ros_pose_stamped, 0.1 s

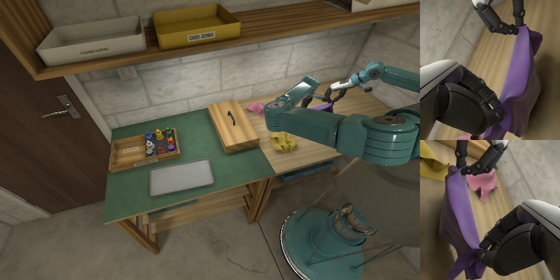R 525 -157 934, 0 0 -100, 71 71 0, 0, tips 16 41 123, 20 55 124, 4 54 123. L 526 15 934, -1 0 -100, -70 71 1, 0, tips 17 -42 123, 22 -55 125, 4 -56 125. Base. Camera -122 687 1609, 65 -14 -75, -28 -96 -6
right_pose: {position: {x: 0.5255, y: -0.1567, z: 0.9338}, orientation: {x: 0.383, y: 0.924, z: -0.001, w: 0.000}}
right_gripper: {position: 0.0000}
right_thumb: {thumb_x: 0.0158, thumb_y: 0.0413, thumb_z: 0.1226}
right_index: {index_x: 0.0201, index_y: 0.0551, index_z: 0.1244}
right_middle: {middle_x: 0.0040, middle_y: 0.0536, middle_z: 0.1232}
left_pose: {position: {x: 0.5259, y: 0.0147, z: 0.9338}, orientation: {x: 0.381, y: -0.925, z: -0.002, w: 0.003}}
left_gripper: {position: 0.0000}
left_thumb: {thumb_x: 0.0167, thumb_y: -0.0418, thumb_z: 0.1226}
left_index: {index_x: 0.0219, index_y: -0.0555, index_z: 0.1247}
left_middle: {middle_x: 0.0045, middle_y: -0.0561, middle_z: 0.1247}
base: {forward: 0.0000, left: 0.0000, turn_left: 0.000}

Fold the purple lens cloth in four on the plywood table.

right_pose: {position: {x: 0.5254, y: -0.1573, z: 0.9333}, orientation: {x: 0.383, y: 0.924, z: -0.002, w: 0.001}}
right_thumb: {thumb_x: 0.0176, thumb_y: 0.0552, thumb_z: 0.1168}
right_index: {index_x: 0.0201, index_y: 0.0443, index_z: 0.1202}
right_middle: {middle_x: 0.0042, middle_y: 0.0513, middle_z: 0.1222}
left_pose: {position: {x: 0.5259, y: 0.0149, z: 0.9335}, orientation: {x: 0.380, y: -0.925, z: -0.002, w: 0.002}}
left_thumb: {thumb_x: 0.0173, thumb_y: -0.0564, thumb_z: 0.1162}
left_index: {index_x: 0.0204, index_y: -0.0448, index_z: 0.1204}
left_middle: {middle_x: 0.0039, middle_y: -0.0509, middle_z: 0.1222}
base: {forward: 0.0000, left: 0.0002, turn_left: 0.000}
